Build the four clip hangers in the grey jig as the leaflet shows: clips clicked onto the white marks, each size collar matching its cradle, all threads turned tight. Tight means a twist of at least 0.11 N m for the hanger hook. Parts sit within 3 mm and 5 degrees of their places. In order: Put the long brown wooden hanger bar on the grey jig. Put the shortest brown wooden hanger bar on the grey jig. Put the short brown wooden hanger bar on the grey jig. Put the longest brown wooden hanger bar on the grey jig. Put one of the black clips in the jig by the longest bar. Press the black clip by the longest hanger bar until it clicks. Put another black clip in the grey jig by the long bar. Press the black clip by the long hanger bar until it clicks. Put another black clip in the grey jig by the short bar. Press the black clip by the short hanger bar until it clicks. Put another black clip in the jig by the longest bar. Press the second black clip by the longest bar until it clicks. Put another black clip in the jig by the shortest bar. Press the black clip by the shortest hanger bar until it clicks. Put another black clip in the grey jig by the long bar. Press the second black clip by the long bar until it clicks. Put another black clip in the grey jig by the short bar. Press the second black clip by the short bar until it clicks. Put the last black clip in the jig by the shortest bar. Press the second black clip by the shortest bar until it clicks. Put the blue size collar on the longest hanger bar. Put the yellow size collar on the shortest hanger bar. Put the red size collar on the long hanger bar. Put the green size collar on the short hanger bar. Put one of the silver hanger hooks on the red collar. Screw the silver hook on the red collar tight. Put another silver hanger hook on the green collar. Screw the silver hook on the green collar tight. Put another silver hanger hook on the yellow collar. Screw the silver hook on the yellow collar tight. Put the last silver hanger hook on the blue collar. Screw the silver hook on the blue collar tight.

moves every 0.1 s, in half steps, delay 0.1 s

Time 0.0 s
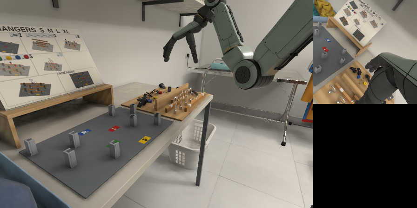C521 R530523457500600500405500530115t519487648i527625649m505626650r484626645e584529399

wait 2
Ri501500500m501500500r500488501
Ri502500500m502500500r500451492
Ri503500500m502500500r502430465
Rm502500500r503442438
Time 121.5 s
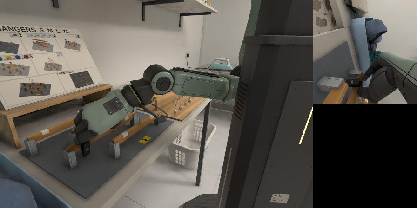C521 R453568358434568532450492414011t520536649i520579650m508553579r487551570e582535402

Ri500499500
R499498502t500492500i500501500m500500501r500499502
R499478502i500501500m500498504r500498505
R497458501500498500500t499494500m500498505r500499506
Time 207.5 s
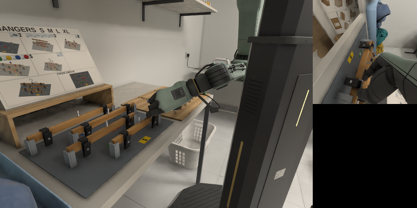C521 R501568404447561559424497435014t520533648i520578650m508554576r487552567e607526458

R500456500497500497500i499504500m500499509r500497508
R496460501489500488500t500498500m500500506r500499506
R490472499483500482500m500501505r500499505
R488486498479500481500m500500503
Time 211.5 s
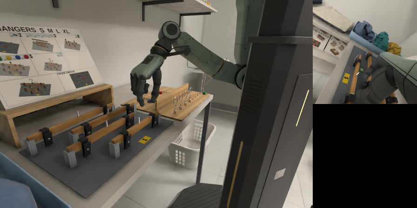C521 R496555401499600500431500428019t519530649i520583650m508552589r487548580e591535423

R527534509499472497500
R517536505501482498500
R508538502500490500500
R502536501
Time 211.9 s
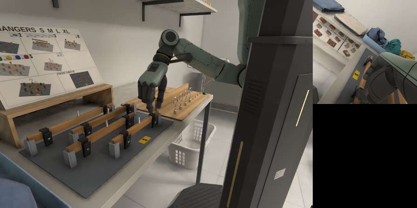C521 R501562403500600500446500416019t519530649i520583650m508552589r487548580e593535422

R502536501
R500534500
R497522495
R494506492
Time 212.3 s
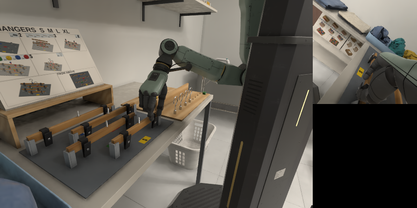C521 R502571403500600499449500414019t519530649i520583650m508552589r487548580e596534422

R494500492
R495500494
R501500503
R507500511
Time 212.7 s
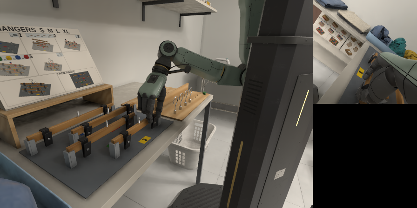C521 R501571402500600500449500414019t519530649i520583650m508552589r487548580e595535422

R507500511
hold
hold
hold
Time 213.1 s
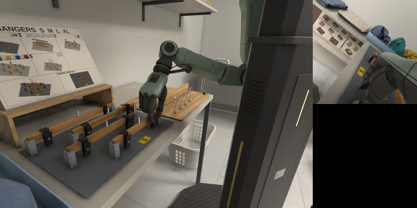C521 R502571403500600500449499414019t519530649i520583650m508552589r487548580e596534421

R500474500
R498452499500502500500
R490456499500512500500
R484474497501524498500
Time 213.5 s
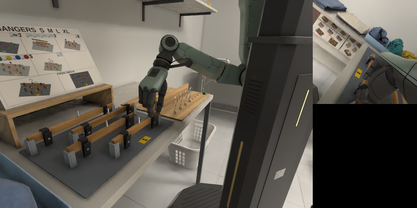C521 R501565403499600500447499415019t519530649i520583650m508552589r487548580e595535422

R478490497501532498500
R476498497500536500500
R476500497500536500500
R478500497502536501500
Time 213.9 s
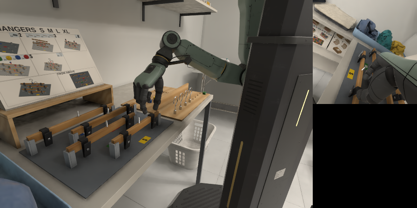C521 R497563403501600500428500431019t519530649i520583650m508552589r487548580e595535423

R476502497501534503500
R478508495499532502500
R488518498500520500500
R496528501
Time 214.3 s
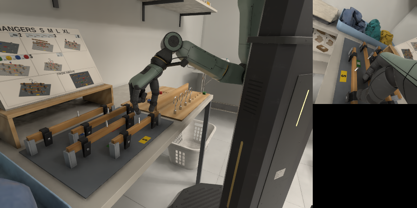C521 R492564402501600500413501451019t519530649i520583650m508552589r487548580e596534424

R500530500
R502526501
R502528501t500501500
hold
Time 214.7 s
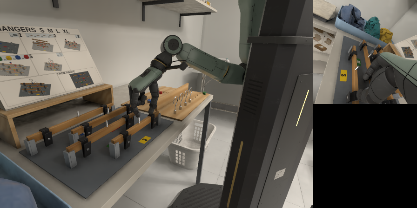C521 R492566402501600501412501452019t519530649i520583650m508552589r487548580e597534425

R500528500499500502500
hold
R502522501t500499500i500501500
R502500501
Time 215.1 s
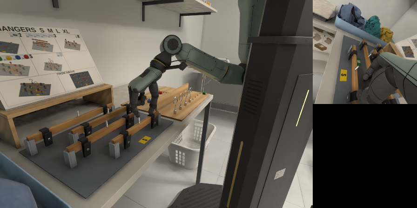C521 R492566402502600501412502452019t519530648i520583650m508552589r487548580e596534425

R501476504
R500460532499504504500
R502462566499510504500
R504480587499516502500
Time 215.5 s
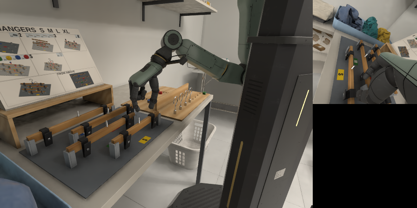C521 R492561407501600501411501454021t519529649i520584650m508552590r487548580e596535424

R502498599500518500500
R500506605501518498500
R501508608503518499500
R502508612502518501500
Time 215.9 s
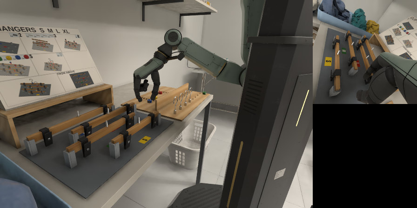C521 R492560429500600499406500466021t519529649i520584650m508552590r487548580e595535419

R502508618502520501500
R503508621503520499500
R502508620503520497500
R502506620503520499500
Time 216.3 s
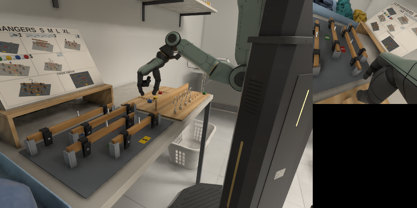C521 R493562454500600499402499480021t519529649i520584650m508552590r487548580e588535417

R502506620503520499500
R502514599503516499500
R502524568503512499500
R501524536
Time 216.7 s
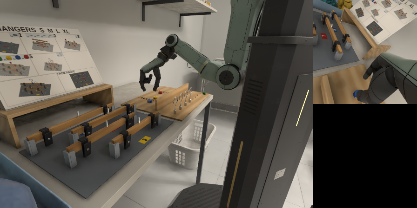C521 R494565477500600499400500494021t519529649i520584650m508552590r487548580e578536424

R500512513
hold
hold
R500524500
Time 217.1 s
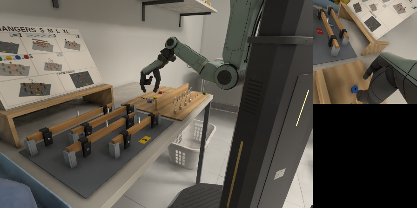C521 R494567480500600500400500495021t519529649i520584650m508552590r487548580e577536425

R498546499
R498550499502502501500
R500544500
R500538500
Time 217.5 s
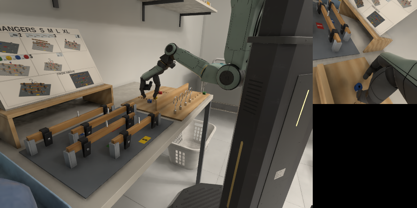C521 R493576480500600500400500496021t519529649i520584650m508552590r487548580e579536424

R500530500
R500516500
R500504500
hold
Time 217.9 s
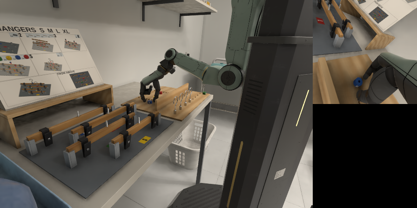C521 R493581480500600500400500496021t519529649i520584650m508552590r487548580e580536423

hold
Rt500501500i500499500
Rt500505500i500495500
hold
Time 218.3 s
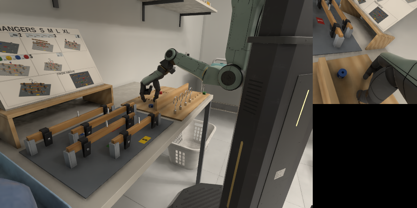C521 R493581480500600501400500496020t519529649i520584650m508552590r487548580e580536422

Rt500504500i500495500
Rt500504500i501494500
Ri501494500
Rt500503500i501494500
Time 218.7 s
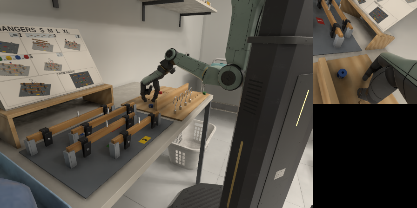C521 R493581480500600501400500496013t520534649i520579650m508552590r487548580e580536422

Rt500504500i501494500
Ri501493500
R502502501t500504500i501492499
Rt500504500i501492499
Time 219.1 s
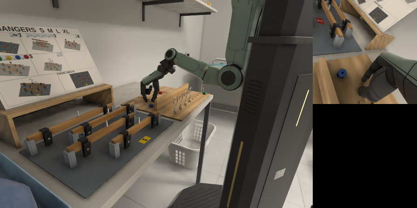C521 R493581480500600501400500496004t520539649i522572651m508552590r487548580e580536422

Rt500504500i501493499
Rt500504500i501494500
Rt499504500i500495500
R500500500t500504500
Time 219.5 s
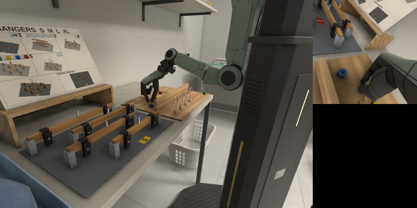C521 R493581480500600501400500496000t520544649i522565651m508552590r487548580e580536422

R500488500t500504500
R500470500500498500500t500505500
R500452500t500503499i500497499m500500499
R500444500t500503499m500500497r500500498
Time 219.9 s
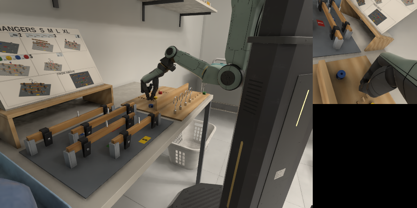C521 R494577480500600501400500495000t519547649i522563650m508552590r487548580e579536423

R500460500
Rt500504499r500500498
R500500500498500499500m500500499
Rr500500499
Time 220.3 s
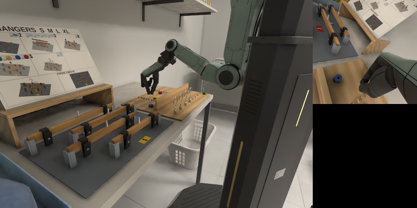C521 R494570480500600501400500495000t519546649i523561650m508552587r487548578e578536424

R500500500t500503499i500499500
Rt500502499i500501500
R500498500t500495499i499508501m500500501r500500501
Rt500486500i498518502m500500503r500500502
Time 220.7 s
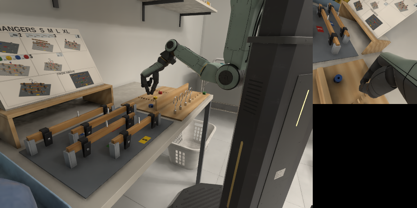C521 R494570480500600500400500495000t519546649i522563650m508552586r487548577e578536424

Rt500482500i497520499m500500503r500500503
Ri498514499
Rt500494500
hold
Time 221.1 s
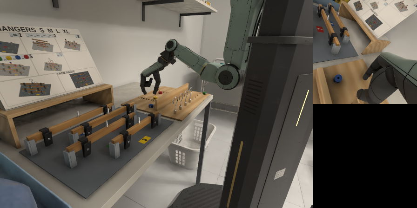C521 R494570480500600500400500495019t519529648i520583650m508552589r487548580e578536424

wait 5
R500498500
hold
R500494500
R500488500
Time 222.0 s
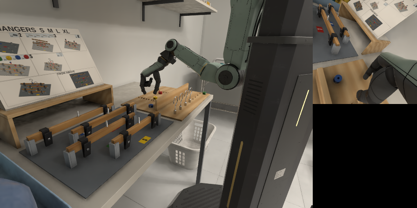C521 R494570480500600500400500495021t519528649i520584650m508552589r487548580e578536425

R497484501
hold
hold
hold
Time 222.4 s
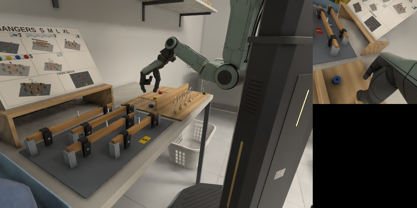C521 R493567480500600500400500495021t519528649i520584650m508552589r487548580e577536425

hold
R502500486498486499500
R505500472498470499500
R506500460497456501500
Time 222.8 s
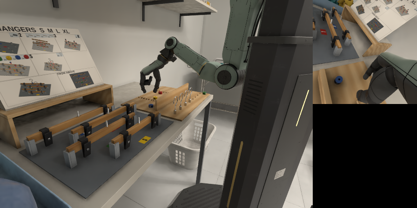C521 R494567478500600499401500488021t519528649i520584650m508552589r487548580e577536426

R507500452497448501500
R508500450498444499500
R509502452498446499500
R506502462496456501500
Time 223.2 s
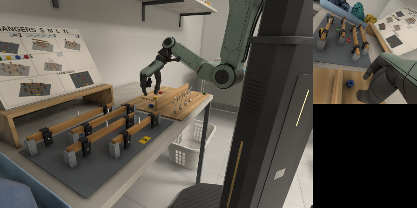C521 R495567468500600499413500451021t519528649i520584650m508552589r487548580e575536428

R505500472496468501500
R503498484498484499500
hold
R500500500
